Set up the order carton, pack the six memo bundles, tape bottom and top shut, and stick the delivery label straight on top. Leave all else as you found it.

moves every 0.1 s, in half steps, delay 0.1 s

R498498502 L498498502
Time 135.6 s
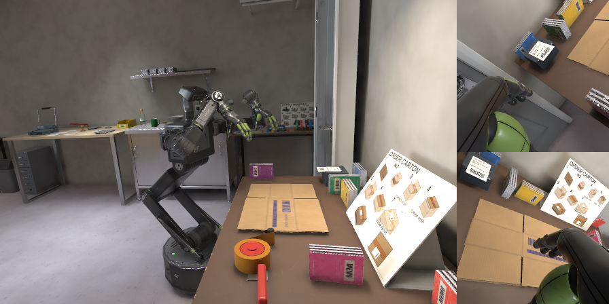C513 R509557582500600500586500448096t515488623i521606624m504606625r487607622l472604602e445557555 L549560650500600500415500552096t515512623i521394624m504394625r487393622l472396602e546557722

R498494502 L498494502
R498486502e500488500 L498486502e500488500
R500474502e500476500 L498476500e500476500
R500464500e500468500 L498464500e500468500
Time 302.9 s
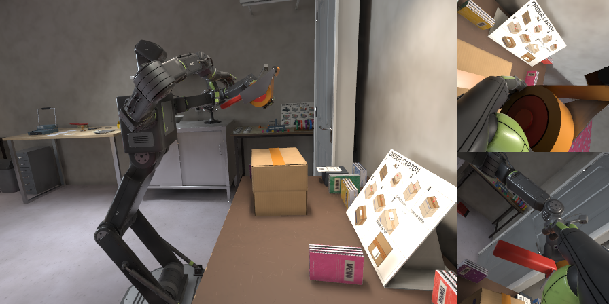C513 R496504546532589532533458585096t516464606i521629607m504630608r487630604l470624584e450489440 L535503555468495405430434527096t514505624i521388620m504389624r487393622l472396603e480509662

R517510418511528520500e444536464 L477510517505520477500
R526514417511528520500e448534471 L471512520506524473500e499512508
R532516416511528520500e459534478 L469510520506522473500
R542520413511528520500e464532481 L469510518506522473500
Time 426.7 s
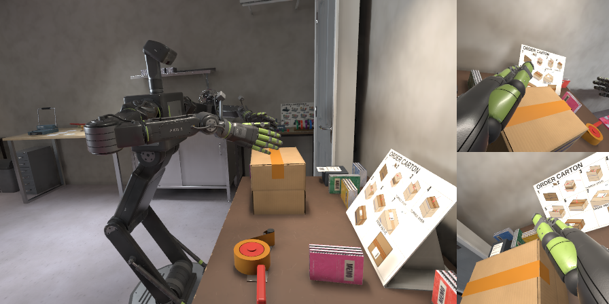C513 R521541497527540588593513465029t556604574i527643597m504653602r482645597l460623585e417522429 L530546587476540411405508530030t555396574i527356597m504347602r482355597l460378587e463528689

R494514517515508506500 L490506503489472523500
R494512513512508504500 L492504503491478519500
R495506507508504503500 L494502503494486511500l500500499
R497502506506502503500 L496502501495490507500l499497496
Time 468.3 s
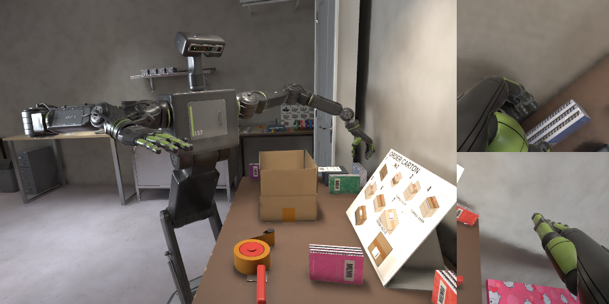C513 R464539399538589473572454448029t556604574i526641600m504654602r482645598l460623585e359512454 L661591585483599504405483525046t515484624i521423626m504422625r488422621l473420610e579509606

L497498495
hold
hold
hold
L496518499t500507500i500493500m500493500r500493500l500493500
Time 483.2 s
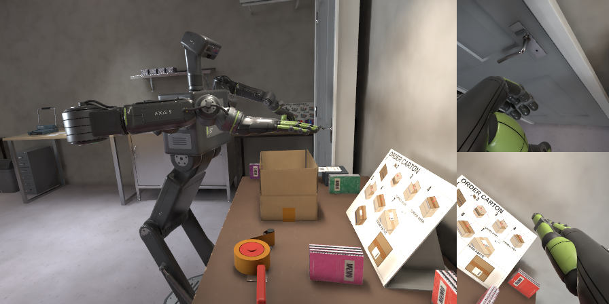C513 R538539424546589498589454497029t556604574i526641600m504654602r482645598l460623585e419512411 L583562650507600505408508461046t515484624i521423626m504422625r488422621l473420609e486491659

B506511517
B502502508
B499493510
B498483522
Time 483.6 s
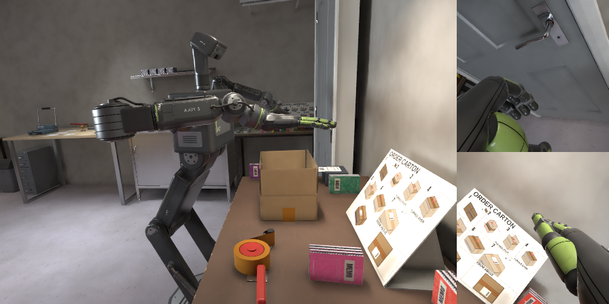C513 R550539433546589501589454503029t556604574i526641600m504654602r482645598l460623585e432512413 L581562662507600505411508456046t515484624i521423626m504422625r488422621l473420609e483491664

B498473535
B498465547
B497459557
B497453565
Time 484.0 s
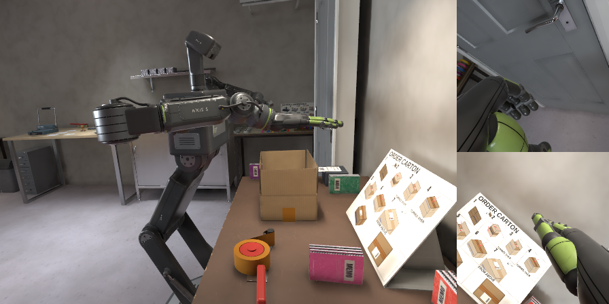C513 R554539432546589505588453510029t556604574i526641600m504654602r482645598l460623585e440512400 L567561662507600506415509449046t515484624i521423626m504422625r488422621l473420609e467491655

B498449571
B498446574
B498446574
B498448572
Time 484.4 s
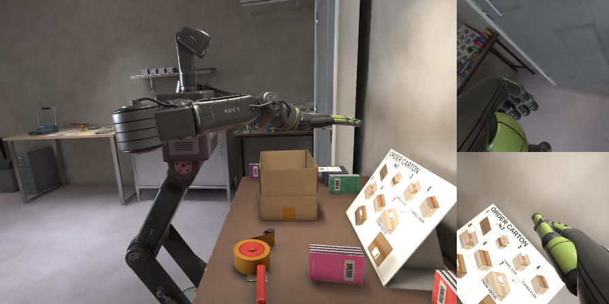C513 R568539432544588515583453530029t556604574i526641600m504654602r482645598l460623585e464512376 L528561659505600507429509430046t515484624i521423626m504422625r488422621l473420609e435491632

B498451568
B497456561
B497463551
B498471541
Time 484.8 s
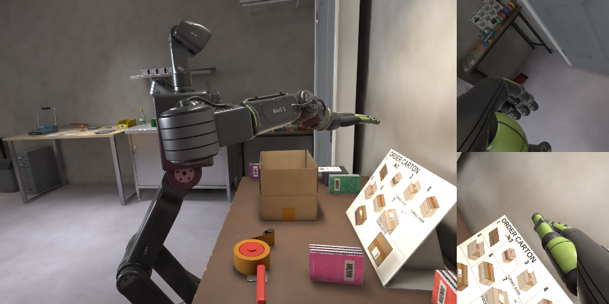C513 R582539434540588524575453546029t556604574i526641600m504654602r482645598l460623585e490512359 L495561647504600508445509417046t515484624i521423626m504422625r488422621l473420609e410491603

B499480528
B499489515
hold
hold
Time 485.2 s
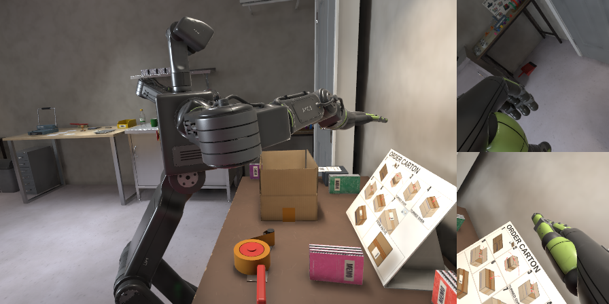C513 R587539436537588528571453553029t556604574i526641600m504654602r482645598l460623585e504512353 L482561641503600509453509412046t515484624i521423626m504422625r488422621l473420609e401491588

hold
hold
hold
Ri501504495
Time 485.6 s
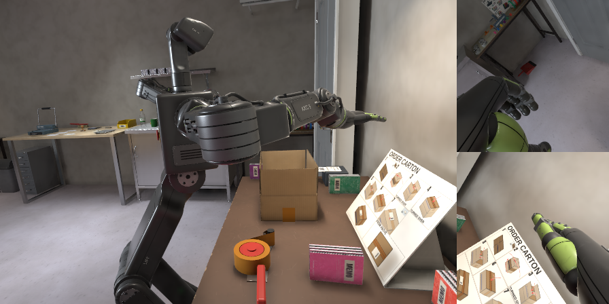C513 R587539437537589528571453553029t556604574i526641600m504654602r482645598l460623585e503512353 L482561642503600508453509412046t515484624i521423626m504422625r488422621l473420609e401491588

Rt510493504i499500500m500497502
Rt522469520i497487512m500487511r501494506l501499502
Rt515438538i496473521m500474517r502486513l504495506
Rt482414546i496473519m500462519r504476518l508488512
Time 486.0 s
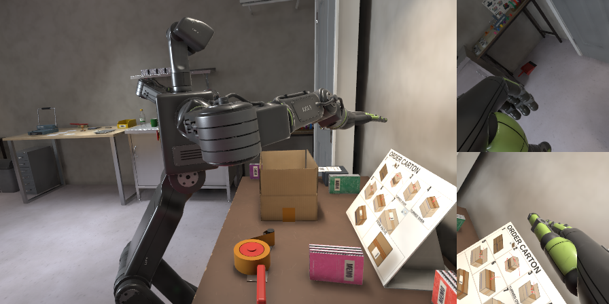C513 R587539436537589528571453553030t560601576i526641600m504652604r482645598l460623585e503512353 L482561641503600509452509412046t515484624i521423626m504422625r488422621l473420609e401491588

Rt442412532m500471512r504475516l509488512
Rt444439514i498488506m500483506l508488510
Rt468471501m500490502r501486506l504493505
Rt491487497i500495502r501490503
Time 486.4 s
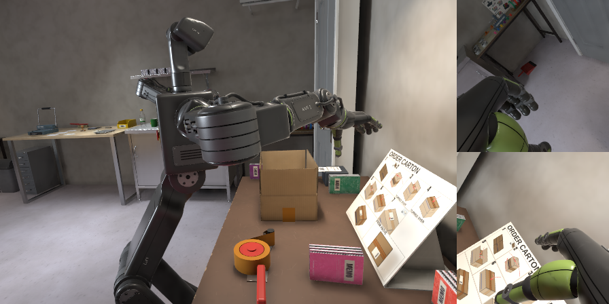C513 R587539436537589528571453553096t529500626i521611622m504613624r487617618l470609599e503512353 L482561641503600508453509412046t515484624i521423626m504422625r488422621l473420609e401491588

Rt495495498l501499501
hold
R503500494500502502500t496506501i500492501m500494500r500494500l501495502 L505498495500502500500
R514510470496510512500t498517501i500485501m500488500r500487500l501491505 L528490474503514496500
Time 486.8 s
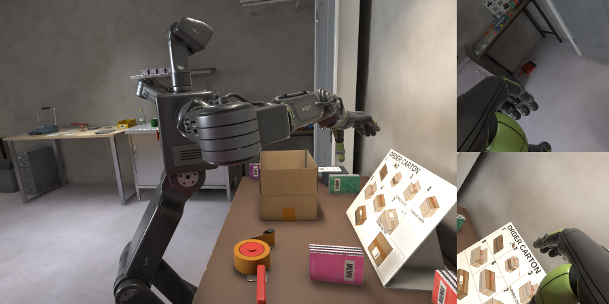C513 R587539436537589528571453553096t518489623i521606624m504607625r488607621l472604603e503512353 L482561641503600508453509412046t515484624i521423626m504422625r488422621l473420609e401491588

R526522443495520522500i500486501m500488500r500487500l500492504 L554480449505528491500
R532528432492524525500t500512500i500488500m499488500r500488500 L565476436506534489500
R534528430492524525500t500511500i500488500m499488500r500487500l500493503 L565476436506534489500
R534528430492524525500t500512500i500489500m500488500r500487500l501488503 L565476438504534488500
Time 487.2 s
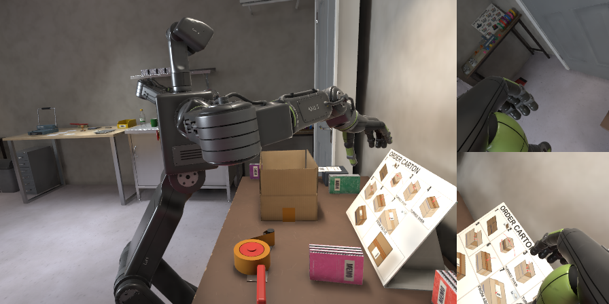C513 R591543426528594520582465545072t515505624i521590626m504594625r488593621l472596607e504512353 L491558632510599510439514422046t515484624i521423626m504422625r488422621l473420609e400492588

R534528432492526525500t500506500i500495500m500488500r500489500l501490502 L565478438504536488500
R532528432492526527500t500504500i500495500m500495500r500495500 L565478438506536489500
R532528430492524527500t500502500m500495500r500497500l500497500 L565478440506534489500
R534528430490524525500t500509499i500494499m500499499l500495500 L565478440504534488500
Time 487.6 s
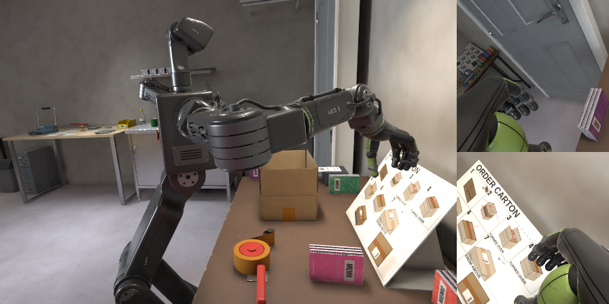C513 R598550411512599512594485529051t515514624i521580625m504580625r488579621l473584609e508515354 L506553619521597510422523442046t515484624i521423626m504422625r488422621l473420609e403494591

R534528430490524525500t500502500i500499500m500498500l500496500 L565478440504534488500e524524530
R532530432491524523500t501510499i500494500m500497500 L563478440506534489500
R529534435493522521500t500497500i500502500m500499500 L563478440506534489500
R527542437493520521500 L563478440504534488500
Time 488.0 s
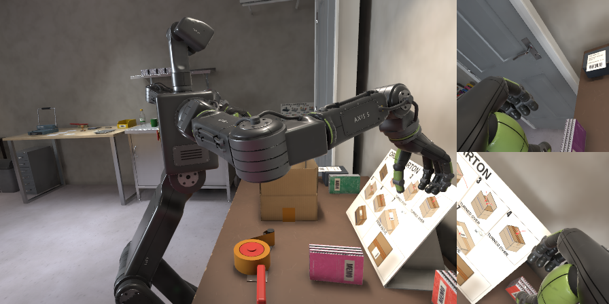C513 R605557395494600506599506512042t515519624i521576625m504578625r488578621l473580609e516521357 L521548605531595507412532465046t515484624i521423626m504422625r488422621l473420609e409498598

R527548439493518519500m500501500 L565476440504534488500
R526556443494516515500 L565476440506534489500
R523564449494512511500 L563478442506534489500
R519572452495508509500 L563478442504536486500
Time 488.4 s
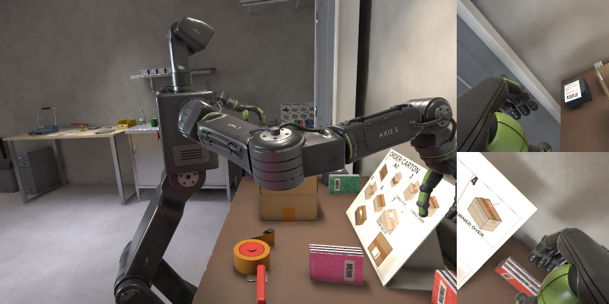C513 R611567382480598504598521498046t515517624i521577625m504577625r488578621l473580609e524526362 L536543592540592502409540489046t515484624i521423626m504422625r488422621l473420609e420503606

R516576456497506506500 L558478445504532488500
R514582459498504502500 L535486466503518492500
R511582463498502502500e514520516
R503552478498502500500e511512510 L496496499500502498500
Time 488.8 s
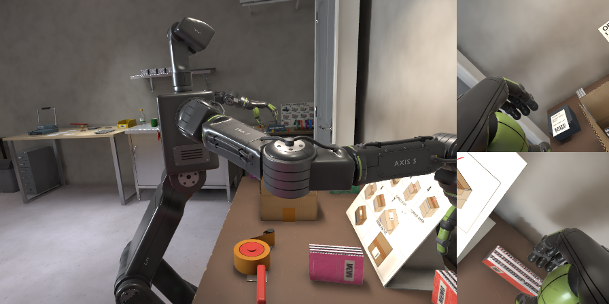C513 R615585372474597503596526493046t515517624i521577625m504577625r488578621l473580609e528532366 L548539581546589495412546510046t515484624i521423626m504422625r488422621l473420609e432511611

R499514492
hold
hold
hold
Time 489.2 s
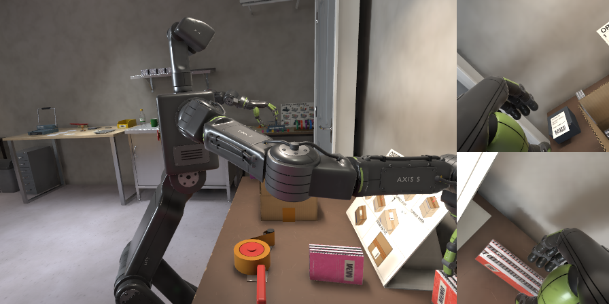C513 R616592368474597503596526492046t515517624i521577625m504577625r488578621l473580609e529533367 L548539580547588495412547511046t515484624i521423626m504422625r488422621l473420609e432511611

hold
R502496502 L496500501
R502496502 L495500503
hold
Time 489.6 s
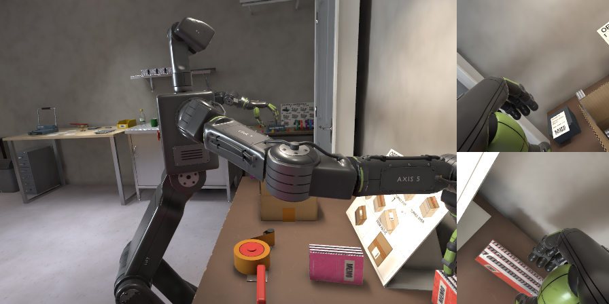C513 R616592369474597502596526492046t515517624i521577625m504577625r488578621l473580609e530533368 L548539581547588495412547511046t515484624i521423626m504422625r488422621l473420609e432511611

hold
hold
R506518513t500492500i500507500m500507500r500507500l500507500
R515538522
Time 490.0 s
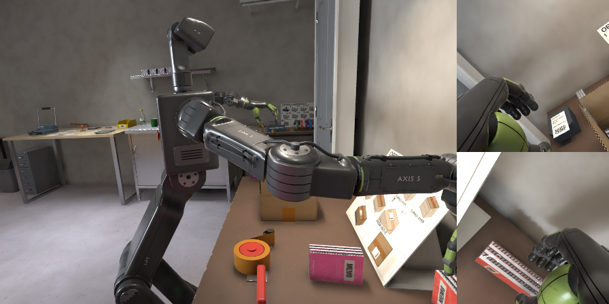C513 R617592369474597503596526491046t515517624i521578625m504578625r488578621l473580609e530533368 L548539581547588495412547511046t515484624i521423626m504422625r488422621l473420609e432511611

R512548518
R501546506
R496540499 L496498499
R496532499
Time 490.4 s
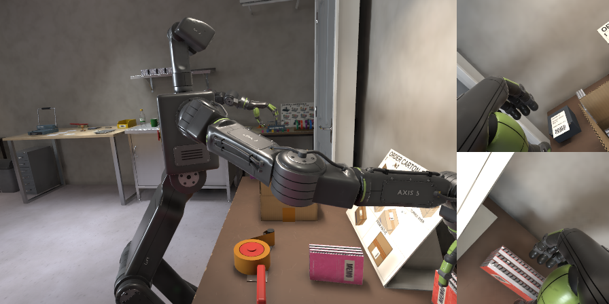C513 R619601372474596502596526491060t515509624i521584625m504584625r488585621l473587609e533538372 L548540581547588495412547511046t515484624i521423626m504422625r488422621l473420609e432511611

R498528500
R498526500
R498516502
hold
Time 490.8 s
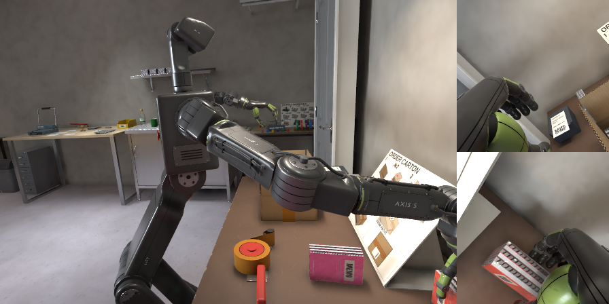C513 R619609372474597503596526492061t515509624i521584625m504584625r488585621l473587609e533541374 L548539581547588495412547511046t515484624i521423626m504422625r488422621l473420609e432511611

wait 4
R498496500
hold
hold
hold
Rt500506500i500494500m500495500r500495500l500495500
hold
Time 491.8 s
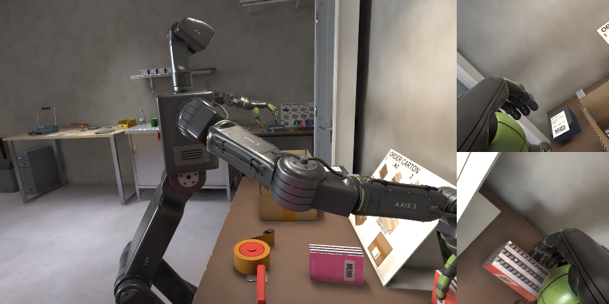C513 R619609372474597502596526492061t515509624i521584625m504584625r488585621l473587609e533541374 L548539581547588495412547511046t515484624i521423626m504422625r488422621l473420609e432511611

Rt500506500r500495500
Rt500505500i500495500m500495500r500495500l500496500
Rt500504500i500495500m500495500r500495500l500496500
Rt500504500r500495500l500496500
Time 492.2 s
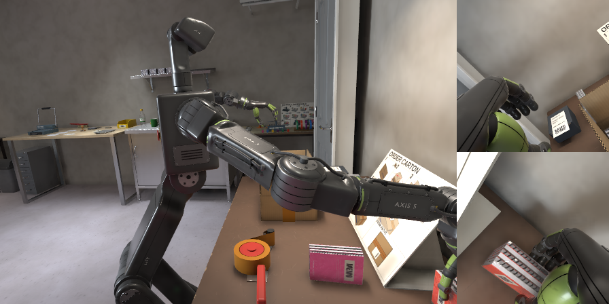C513 R619609372474597502596526492047t515516624i521577625m504578625r488578621l473580609e533541374 L548539581547588495412547511046t515484624i521423626m504422625r488422621l473420609e432511611

Rt500504500i500496500m500495500r500495500l500496500
Ri500496500m500496500r500495500l500496500
Rt500504500i500496500m500496500r500495500l500496500
Rt500499500i500496500m500496500r500495500l500496500
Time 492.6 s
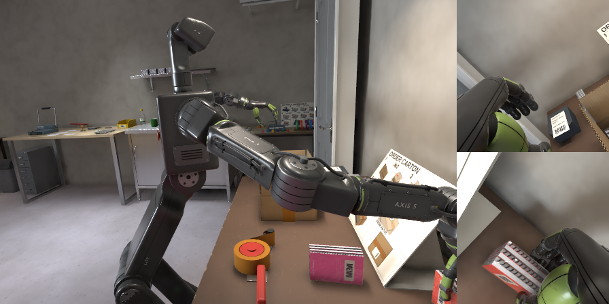C513 R619609372474597502596526492039t515519624i521572625m504573625r488573621l473576609e533541374 L548539581547588495412547511046t515484624i521423626m504422625r488422621l473420609e432511611

Ri500496500m500496500r500495500l500496500
Ri500501500m500496500r500495500l500496500
Rm500495500r500495500l500495500
Rt500502500i500499500m500501500r500497500l500495500
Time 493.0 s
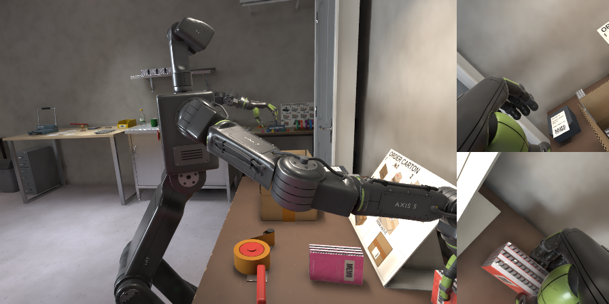C513 R619609372474597502596526492037t515518624i521570625m504568625r488567621l473571609e533541374 L548539581547588495412547511046t515484624i521423626m504422625r488422621l473420609e432511611

Rt501519497i500490499m500497499
Rt503536489i499481495m500493497r500496499
Rt505546481i499477491m501488495r500493498
Rt504543482i499476491m501487495
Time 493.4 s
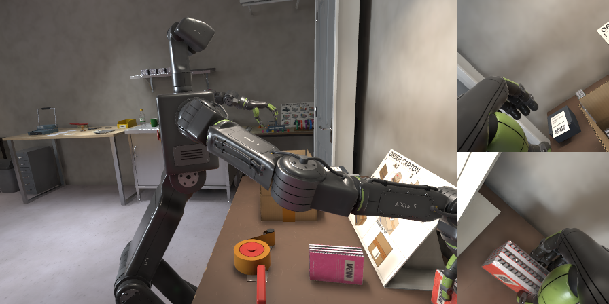C513 R619609372474597502596526492032t515522624i521569625m504568625r488566622l472566609e533541374 L548539581547588495412547511046t515484624i521423626m504422625r488422621l473420609e432511611

R498484500t504543482i499474491m501485495r501491497l500497500
R498458500t504542482
R500430500i500473490l500498500
R498416502
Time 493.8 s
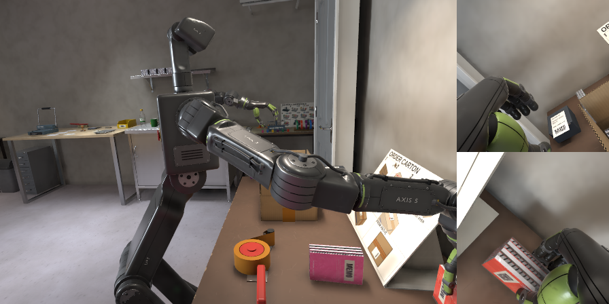C513 R619604372474597502596526492030t517523624i519569625m504567626r488564622l472564609e533540372 L548539581547588495412547511046t515484624i521423626m504422625r488422621l473420609e432511611

R498406500
R500400500
R500398502
R500396500t501542482
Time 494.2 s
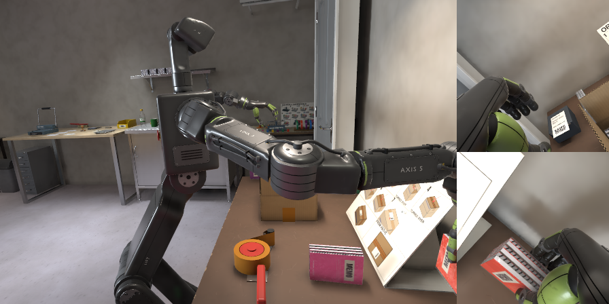C513 R619587372474597502596526492031t518523624i523569626m505567626r488564622l472564609e532533369 L548539581547588495412547511046t515484624i521423626m504422625r488422621l473420609e432511611

R500394500e512464502
R498396502e512464504
R498394502e517464508
R498396502
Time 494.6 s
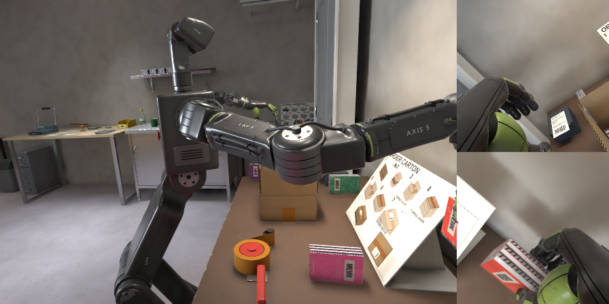C513 R619564372474597503596526492031t517523624i523569626m505567626r488564622l472564609e533526369 L548539581547588495412547511046t515484624i521423626m504422625r488422621l473420609e432511611

R498418502
R498460502
hold
hold
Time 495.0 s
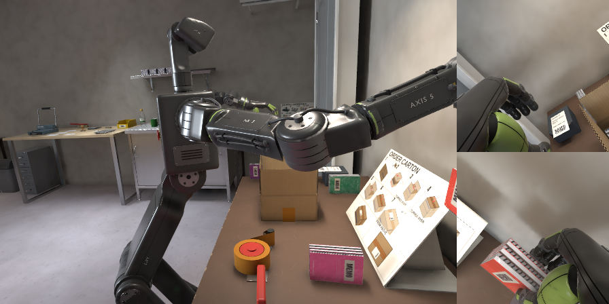C513 R619549372474597503596526492031t517523624i523569626m505567626r488564622l472564609e536520371 L548539581547588495412547511046t515484624i521423626m504422625r488422621l473420609e432511611

Rt500542482m500485494
hold
hold
R497494504
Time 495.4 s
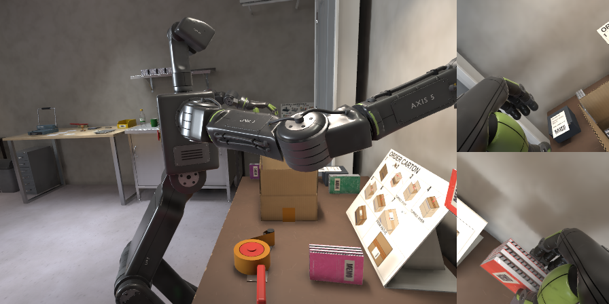C513 R619549371474597503596526492031t517523624i523569626m504567626r488565622l472564609e536520371 L548539581547588495412547511046t515484624i521423626m504422625r488422621l473420609e432511611

hold
hold
hold
B499504500
B495514499
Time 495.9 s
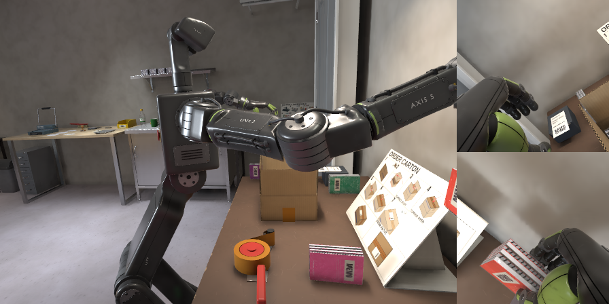C513 R619549372474597503596526492031t517523624i523569626m504567626r488565622l472564609e537520371 L548539581547588495412547511046t515484624i521423626m504422625r488422621l473420609e432511611

B489528497
B484540495
R486486512 B481549495
L491500509498500500500 B479552495
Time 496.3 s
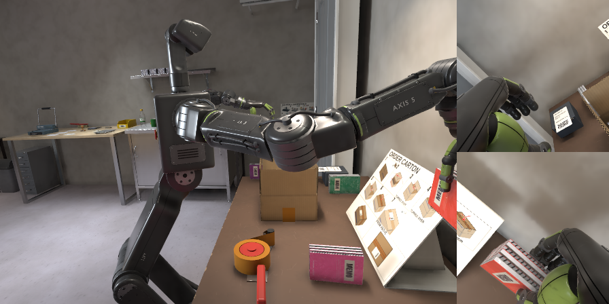C513 R612550379474596503596526491031t517523624i523569626m504567626r488565622l472564609e528520379 L543539589546588495412547512046t515484624i521423626m504422625r488422621l473420609e425510620

B480550495
B483543495
Rt500542482 B488533497
B493518498
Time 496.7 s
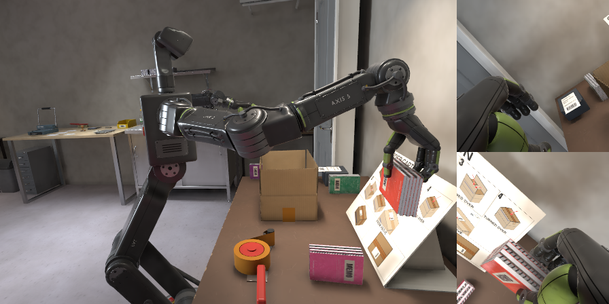C513 R594548397475597503596526489031t517523624i523569626m504567626r488565622l472564609e513521397 L529540608547588493413547513046t515484624i521423626m504422625r488422621l473420609e414511640

hold
hold
hold
hold
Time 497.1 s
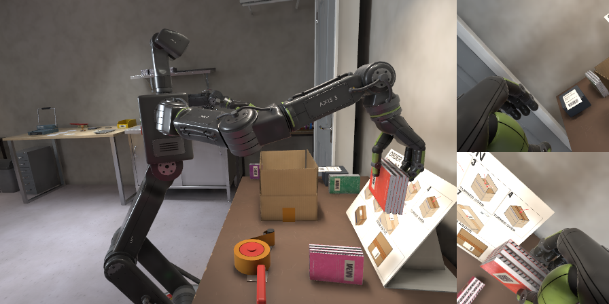C513 R592549400474597503596526489031t516523624i523569626m504567626r488565622l472564609e510521401 L527540611546588493413547513046t515484624i521423626m504422625r488422621l473420609e413511644

hold
hold
hold
hold
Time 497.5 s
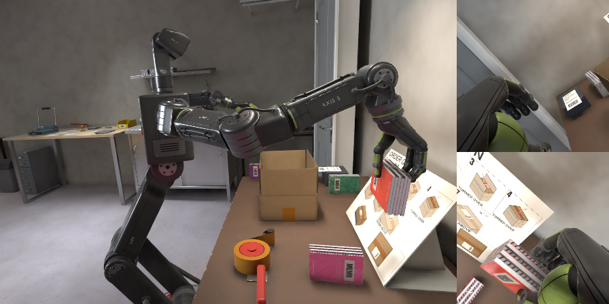C513 R592549400474597503596526489031t516523624i523569626m504567626r488565622l472564609e510521401 L527539611546588493413547513046t515484624i521423626m504422625r488422621l473420609e412511644

hold
hold
R486494544500500498500
R473494589499498496500
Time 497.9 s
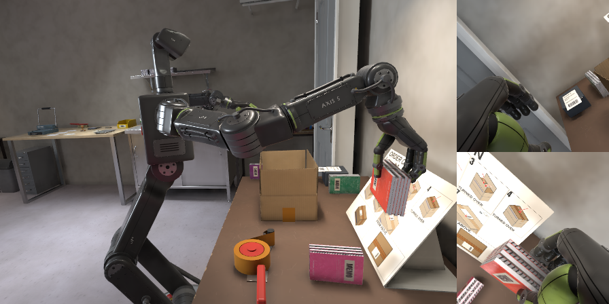C513 R592549400474597503596526489031t516523624i523569626m504567626r488565622l472564609e510521401 L527540610546588493413547513046t515484624i521423626m504422625r488422621l473420609e412511644

R469494607499498496500
R471494607501498496500
R471494605501498496500
R472496603501498496500
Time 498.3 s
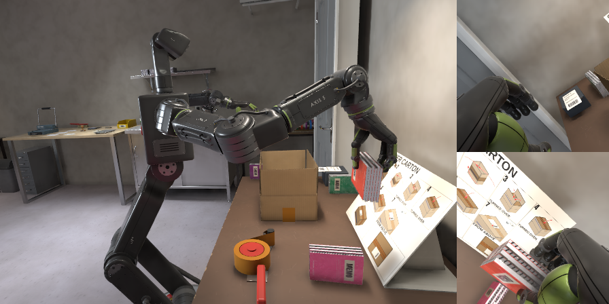C513 R588549417477597502597523490031t516523624i523569626m504567626r488565622l472564609e507523399 L527539611546588493413547513046t515484624i521423626m504422625r488422621l473420609e412511644

R474496603501498496500e514502512
R472496603501498496500
R472494603501498496500
R472494603501498496500
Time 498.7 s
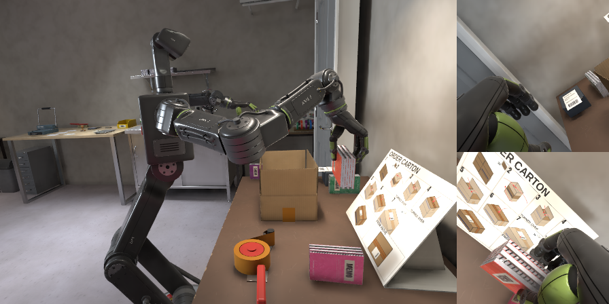C513 R581549443481598502598520492031t516523624i523569626m504567626r488565622l472564609e510524401 L527539611546588493413547513046t515484624i521423626m504422625r488422621l473420609e412511644

R472494603
R472496603498498498500t500542483m501484493
R472496603499498496500
R472496601501498496500
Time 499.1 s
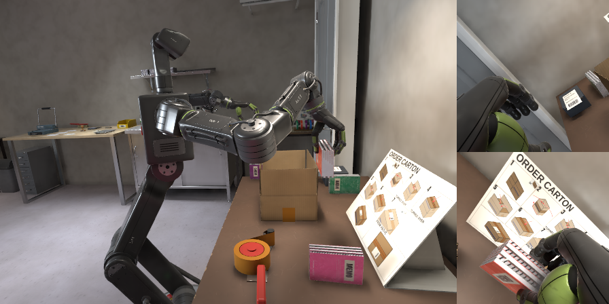C513 R576549463483598501598517492031t516523624i523569626m504567626r488565622l472564609e518527410 L527540611546588493413547513046t515484624i521423626m504422625r488422621l473420609e412511644

R472496601501498496500e542498560
R472496603501498496500e542480562
R472494601501498496500e540468564
R472494601501498496500e536460563
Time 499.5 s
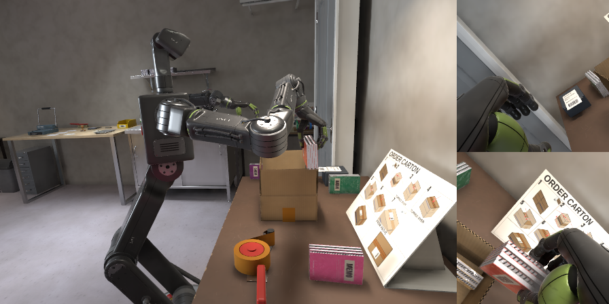C513 R570549488486599500599514494031t515522624i523568625m505567626r488565622l472564609e527526423 L527540611546588493413547513046t515484624i521423626m504422625r488422621l473420609e412511644

R472496601501498496500e533456569
R472496601501498496500e530456577
R472496599499498496500e524464586
R472496599499498496500t502542482e520464592
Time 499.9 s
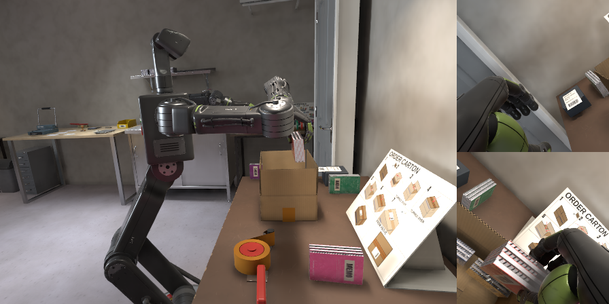C513 R565549508489599500599511495031t515522624i523568625m505567626r488565622l472564609e534517438 L527540611546588493413547513046t515484624i521423626m504422625r488422621l473420609e412511644

R470496599501498496500e513472593
R472496599501496496500e507482594
R472496599501496496500e501484597
R473496591501498496500e494472590
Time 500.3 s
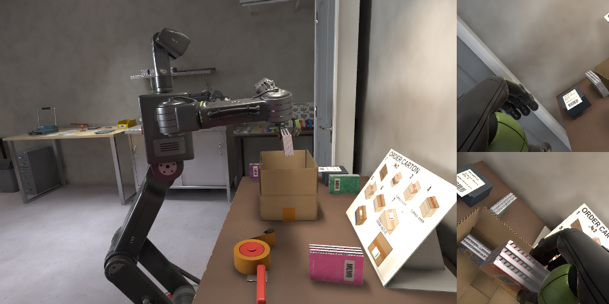C513 R558549534492600498600507497031t515522624i523568625m505567626r488565622l472564609e537511459 L527540611546588493413547513046t515484624i521423626m504422625r488422621l473420609e412511644

R482496554e493472553
R494494515e497490520
Re500498502
hold
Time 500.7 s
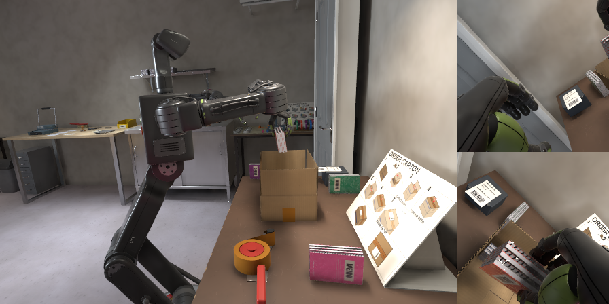C513 R555548547494600498600506497031t515522624i523568625m505567626r488565622l472564609e536507471 L527540611546588493413547513046t515484624i521423626m504422625r488422621l473420609e412511644

hold
Rt503542483i497473490
hold
R497496495
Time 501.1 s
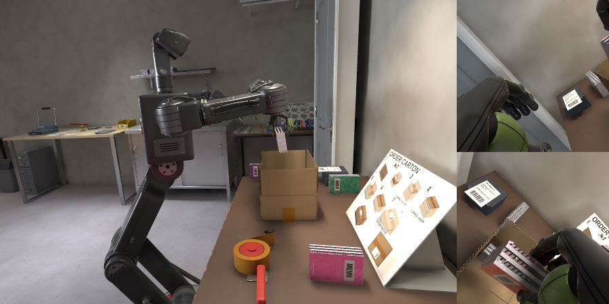C513 R555548547494600498600506498031t515522624i522568625m505567626r488565622l472564609e536507471 L527540611546588493413547513046t515484624i521423626m504422625r488422621l473420609e412511644

hold
R499496494
hold
hold
